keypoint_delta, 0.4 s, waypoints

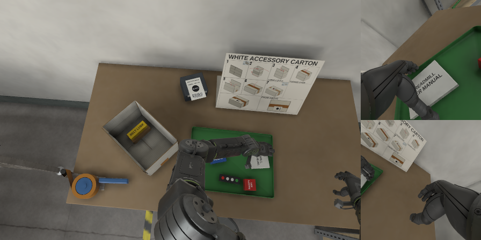R 573 838 35, 2 100 3, 39 -4 92, 41, tips 13 12 105, 18 67 105, 3 66 105, -10 66 103, -23 68 92. L 366 1038 178, 4 100 0, -100 4 -5, 81, tips 13 20 98, 18 -98 99, 4 -99 100, -10 -100 96, -23 -97 79. Base. Camera 1066, 0 95 32, 100 0 0

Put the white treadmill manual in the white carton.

R500500500499500496502500504t500500500i500500500m500500499r500500500l500500500 L500513500500500502500500502t500501501i500499500m500499500r500500500l500500500 B500500500
